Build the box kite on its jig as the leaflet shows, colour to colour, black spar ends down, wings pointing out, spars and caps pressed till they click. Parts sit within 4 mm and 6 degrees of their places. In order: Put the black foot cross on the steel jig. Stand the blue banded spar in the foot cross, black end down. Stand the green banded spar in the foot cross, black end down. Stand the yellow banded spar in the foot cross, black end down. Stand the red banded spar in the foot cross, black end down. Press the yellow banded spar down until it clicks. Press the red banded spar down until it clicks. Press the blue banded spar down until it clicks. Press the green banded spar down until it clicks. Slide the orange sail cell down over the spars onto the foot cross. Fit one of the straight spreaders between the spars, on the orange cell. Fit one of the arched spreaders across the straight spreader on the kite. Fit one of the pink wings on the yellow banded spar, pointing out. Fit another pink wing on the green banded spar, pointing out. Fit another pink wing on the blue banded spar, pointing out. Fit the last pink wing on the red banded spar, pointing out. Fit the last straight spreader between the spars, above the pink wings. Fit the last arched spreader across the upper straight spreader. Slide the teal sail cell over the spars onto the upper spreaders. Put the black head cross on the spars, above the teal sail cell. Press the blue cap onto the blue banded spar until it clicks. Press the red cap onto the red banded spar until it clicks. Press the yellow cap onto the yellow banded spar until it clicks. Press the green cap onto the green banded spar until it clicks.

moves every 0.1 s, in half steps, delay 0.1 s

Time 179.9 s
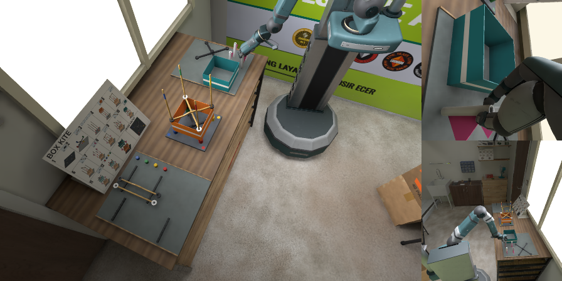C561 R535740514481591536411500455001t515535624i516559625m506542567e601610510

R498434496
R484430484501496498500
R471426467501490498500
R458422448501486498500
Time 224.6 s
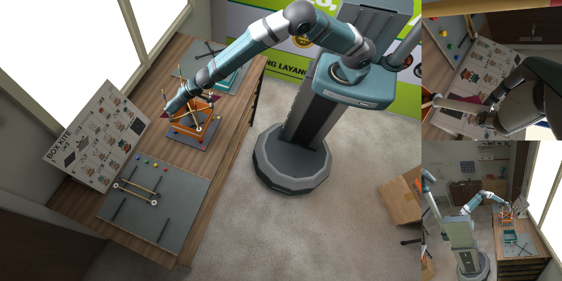C561 R447712405448575541438500422001t515534625i516558626m505541566e562621421

R498500499497502497500
R497498501494506492500
R497498503494506492500
R497498501496506494500
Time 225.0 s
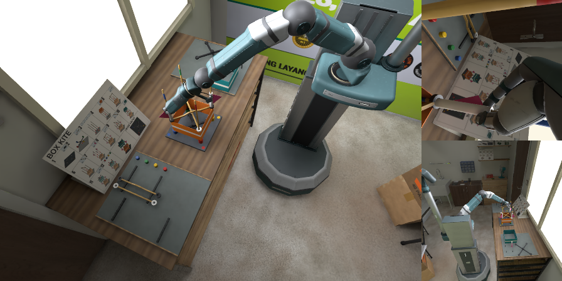C561 R447712405452578541436500423001t515534625i516558626m505541566e562621421

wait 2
R500500500500500500500
hold
Rt501506498i501494498m500499499
Rt500502499i500498499m500500499
Rt500499500i500501500m500500501
Rt500497500i500503500m500500501
Rt500495500i499505500
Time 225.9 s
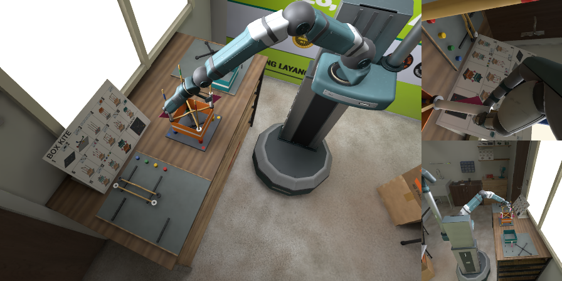C561 R447712405454579540435500424001t515533625i516558626m505541565e561621421

Rt500491500i499510500m500500502
Rt500494500i499508500m501502505
Rt500497500i500505500
Ri500501500m500501504
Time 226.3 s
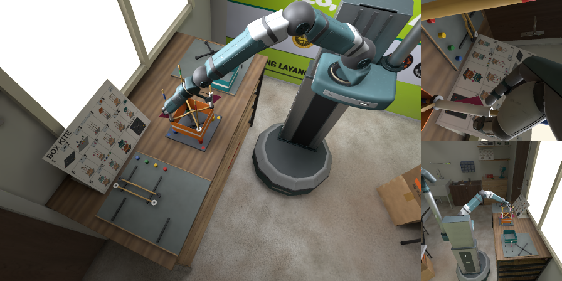C561 R447712405454579540435500424014t515526625i515567626m506541568e561621421

Rt500501500i500499500m500500502
Rm500500502
Rm500500502
Rm500501502
hold
Rm500501501
R503496499m500501501
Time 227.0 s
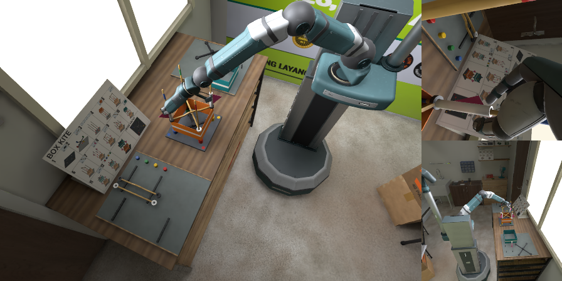C561 R447712405454579540435500424014t515526625i515568626m506543573e561621421

R511478491
R520456483501496498500
R527432481506492487500
R530416487514488477500
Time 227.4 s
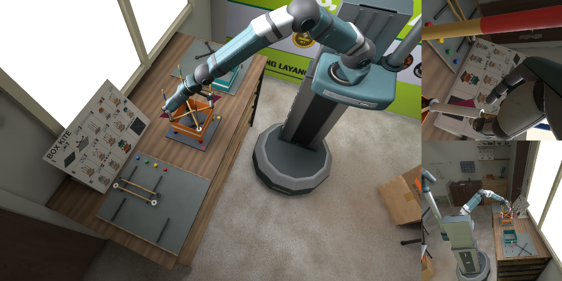C561 R450706403454579540436502423015t515526625i515568626m506544574e564618420

R542408495519486468500
R558406502521482463500
R583414510523480461500
R603430515523476463500
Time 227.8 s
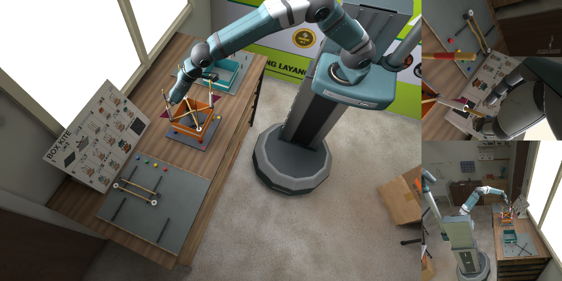C561 R460687402467582546448525418014t515526625i515568626m506544574e571610420

R613454514521474469500
R617476509518474472500
R623504502518470470500
R628526495518464470500
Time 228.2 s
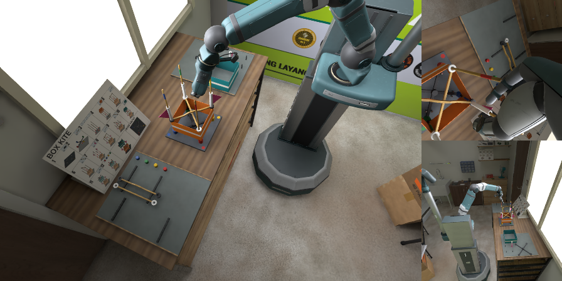C561 R481679404474582552469544416014t515526625i515568626m506544574e583599422

R621546489519460468500
R609556487518458466500
R589566485516456465500
R569572483516456465500
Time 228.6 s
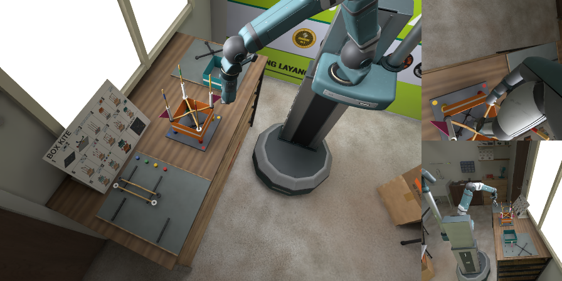C561 R508688403476580555508558419014t515526625i515568626m506544574e592593421

R548572482514460465500
R533564483511464468500
R518548489508474475500
R511532493506484483500
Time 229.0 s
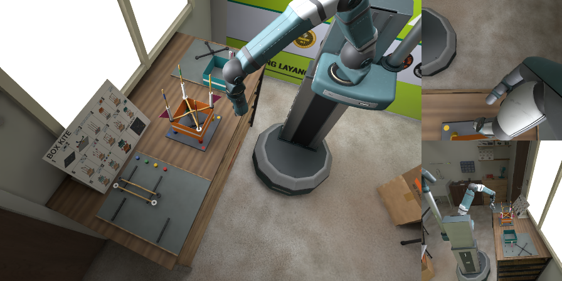C561 R517701399478580556540559430014t515526625i515568626m506544574e586598416

R505516497503492490500
hold
hold
hold
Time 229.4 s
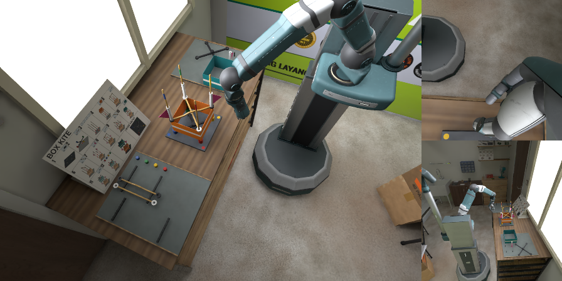C561 R519705398481580556550557435014t515526625i515568626m506544574e582601414

B500500497
B499500490
B498500478
B496500466
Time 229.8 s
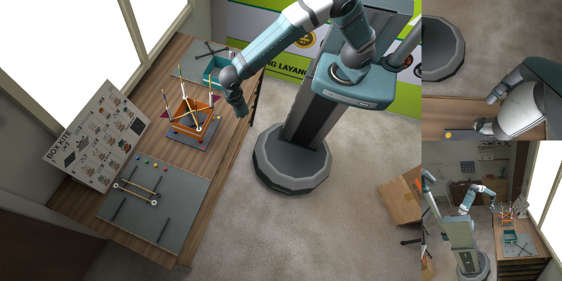C561 R518705401482580557549557434014t515526625i515568626m506544574e582601414

R499500504 B495500455
B494500445
B493500436
B492500429
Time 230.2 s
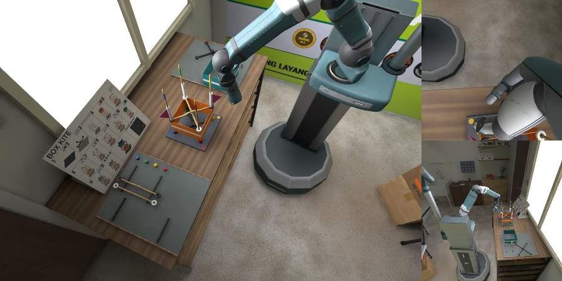C561 R514705417488580558541557429014t515526625i515568626m506544574e579601423

B492501424
B491501420
R500500502 B491501418
B491501418
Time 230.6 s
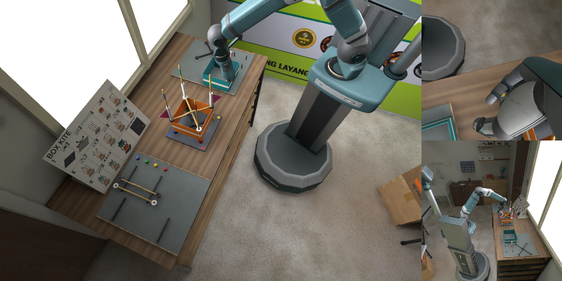C561 R512705451503580559522557421014t515526625i515568626m506544574e577601440

B491501420
R500500498 B491501424
B492501430
B493500437
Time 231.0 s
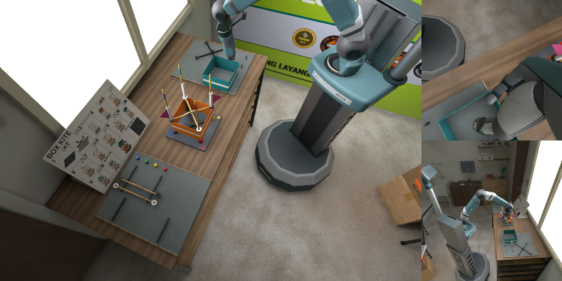C561 R518705483516581557504557418014t515526625i515568626m506544574e578601457

B494500445
B495500454
R499500498 B496500464
R498500496 B497500476
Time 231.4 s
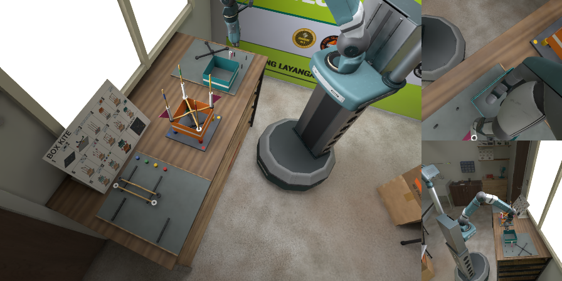C561 R526705503525581554491557418014t515526625i515568626m506544574e582601469

B499500488
R500498496 B504500490
B513500478
R498500501 B523499461
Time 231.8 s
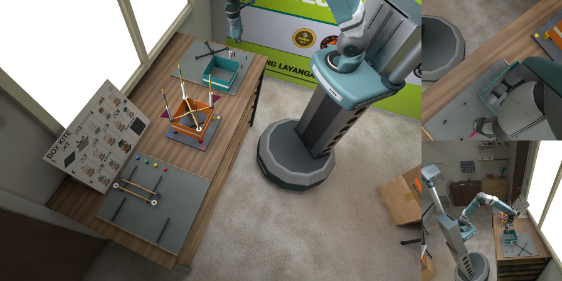C561 R528705508527581553488557419014t515526625i515568626m506544574e583601472

B529499450
B529499450
B522499461
B512500478
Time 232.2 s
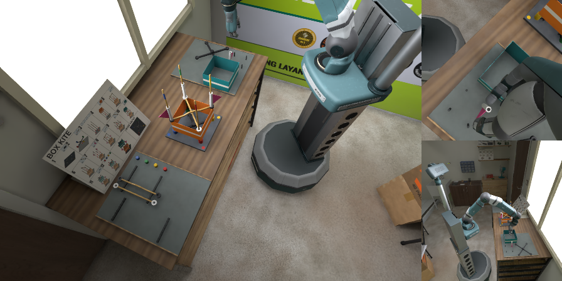C561 R525705520534580548477557421014t515526625i515568626m506544574e576601477

hold
R502498496
R500500497
hold
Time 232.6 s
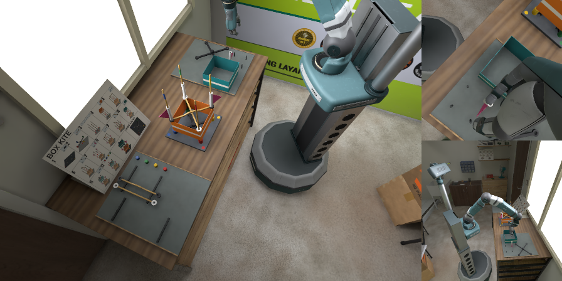C561 R525705522535581548475557422014t515526625i515568626m506544574e574601478

hold
hold
hold
hold
R494510499495492494500
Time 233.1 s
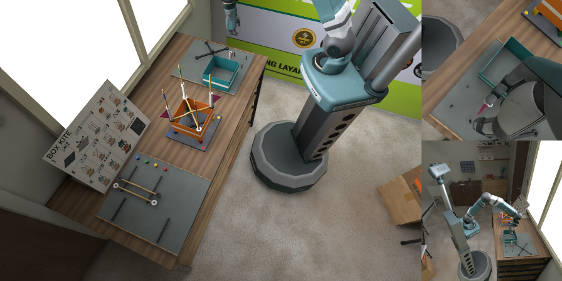C561 R525705522535580548475557422014t515526625i515568626m506544574e574601478

R486524498488484487500
R478540497480474480500
R472548496475468477500
R471552495469466473500
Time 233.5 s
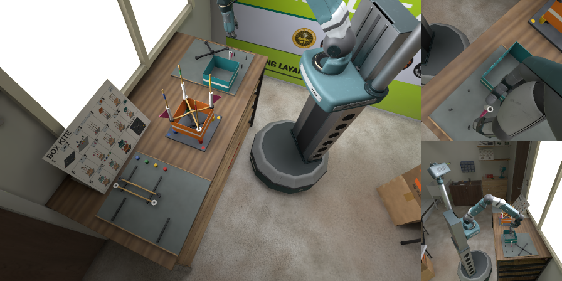C561 R524708522537581546485554417014t515526625i515568626m506544574e567608481

R470554493467466473500
R467558493465466474500
R465558494465468474500
R468558494465470477500
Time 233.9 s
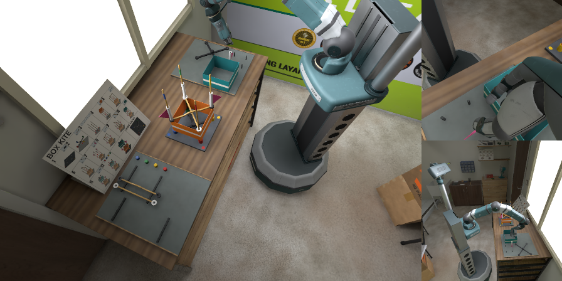C561 R517721520543583536519530407014t515526625i515568626m506544574e553629488

R471556495466474478500
R478548494475482484500
R485538494484488489500
R494520495
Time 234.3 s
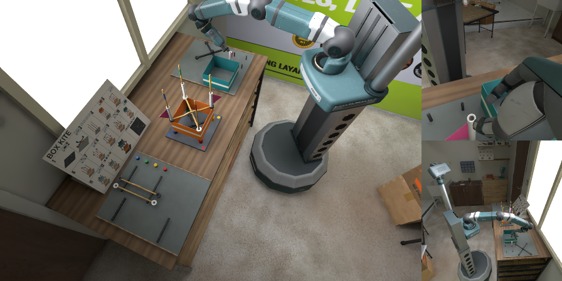C561 R512731519550583525538506408014t515526625i515568626m506544574e544659490

hold
R499500498500500500500
R500500500
R500500500
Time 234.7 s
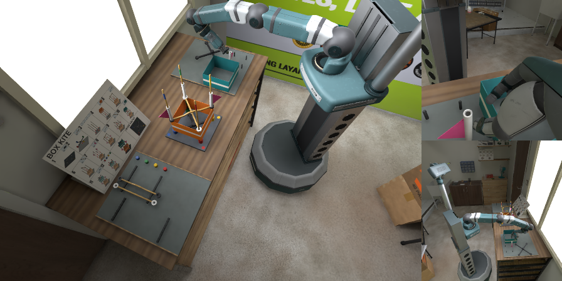C561 R511735518551583523541500409014t515526625i515568626m506544574e544667490

R503502500
R514512505500502500500
R524524512500504500500
R527528512500506500500
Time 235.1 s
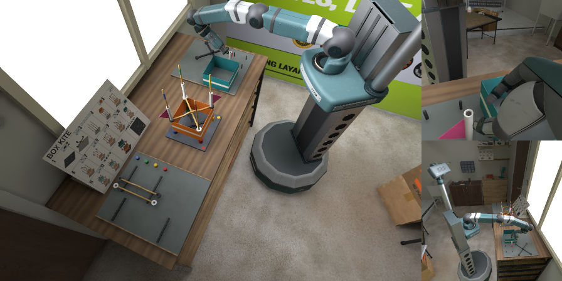C561 R511735519551583523541500409014t515526625i515568626m506544574e544666490

R524528512
R515524506501504502500
R510520503
R504512502
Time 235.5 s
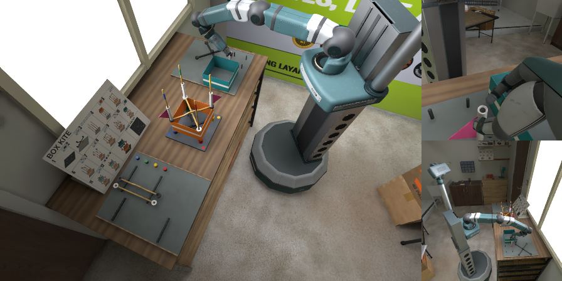C561 R516741521552583521537500407014t515526625i515568626m506544574e545665493

hold
hold
hold
Rt500506500i500494500
hold
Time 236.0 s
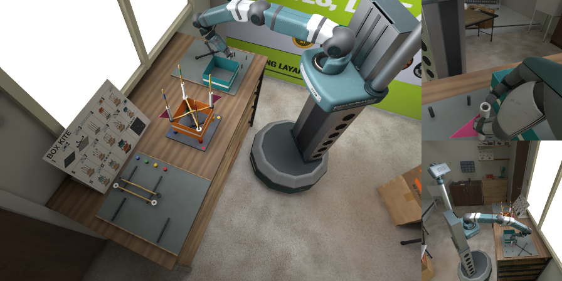C561 R517743521552583521537500407014t515526625i515568626m506544574e546665493

Ri501493500
Rt500505500i501493500
Rt500505500i501493500
Rt500505500i501493500
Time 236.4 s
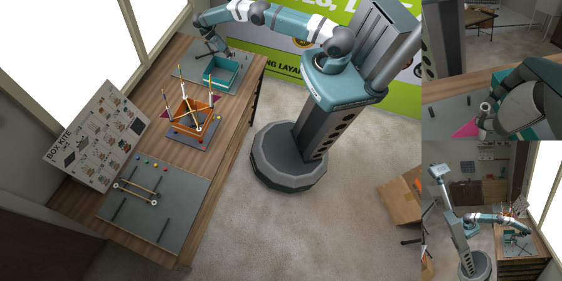C561 R517743521552583521537500407005t515532625i516560626m506544574e546665493

Rt500504498i500495498
Rt500508497i501492496m500500497
hold
Rt501511497i502491497m500500497
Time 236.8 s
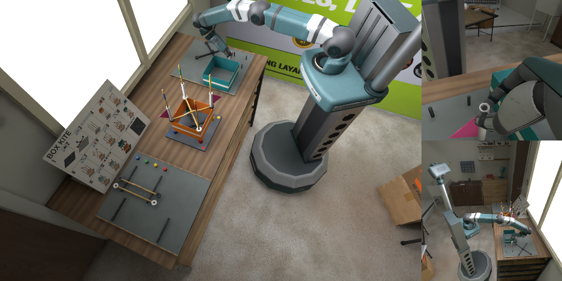C561 R517743521552583521537500407003t515533625i516558626m506544574e546665493

Rm500500497
hold
Rt500509498m500500497
Rm499499498
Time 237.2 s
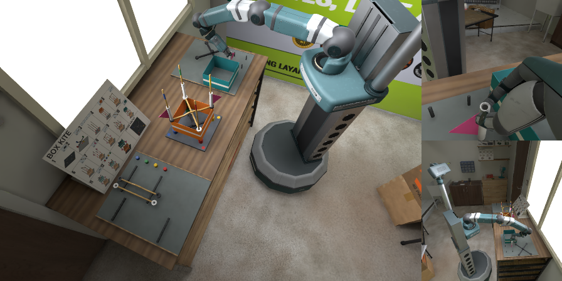C561 R517743521552583521537500407002t515534624i516558626m506544570e546665493

hold
hold
Rm500499499
hold
Rm500499499
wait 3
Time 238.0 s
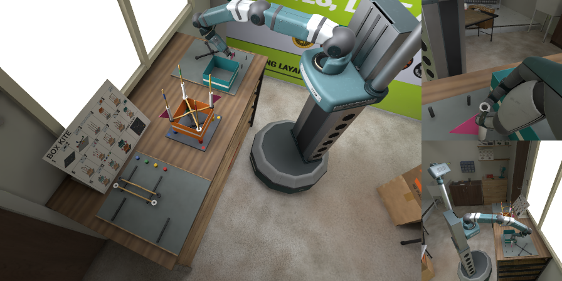C561 R517743521552583521537500407001t515534625i517558626m506542567e546665493

hold
R500476500
R500452500
R500438497
R498438494503502500500
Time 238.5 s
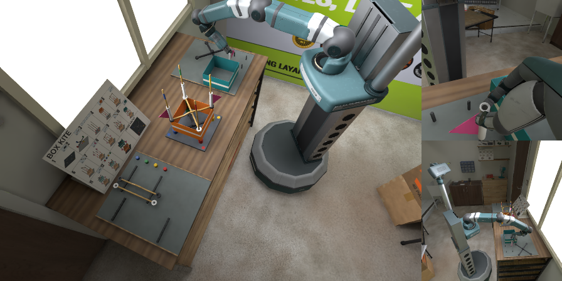C561 R517737521552583521537500407001t515534625i517558626m506542567e546661493

R487446483516506501500
R475454467527512502500
R464454449536518505500
R458452439544524509500
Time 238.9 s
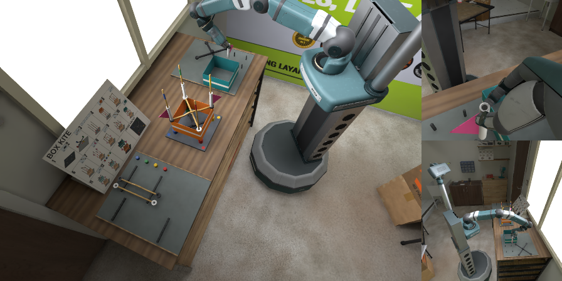C561 R513726516552580529532514406001t515534625i517558626m506542567e546648489

R453452432545528513500
R453454428544530514500
R453454428541532517500
R454454427537534522500
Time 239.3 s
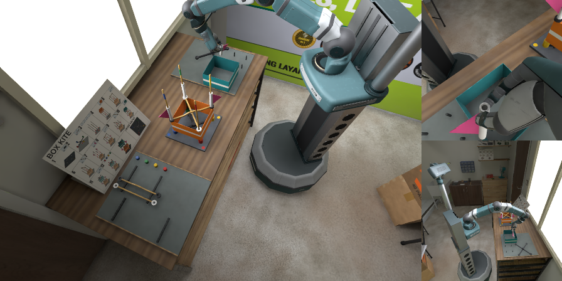C561 R503716501553573544510546412001t515534625i517558626m506542567e546633477

R457452427534536525500
R459450426529540525500
R459450426526542528500
R460450425522542529500
